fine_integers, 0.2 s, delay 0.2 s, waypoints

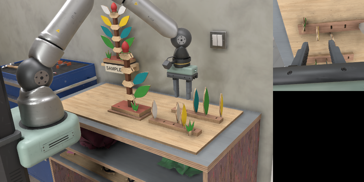R 481 -290 165, 0 0 -100, -1 100 0, 42. Base. Camera -467 -902 593, 70 63 -33, 65 -76 -8
48071,-29033,16482,93,-31398,-30,4221,0,0,0

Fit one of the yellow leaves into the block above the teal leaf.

47995,-29231,12658,-53,-31265,2,2521,0,-26,-2
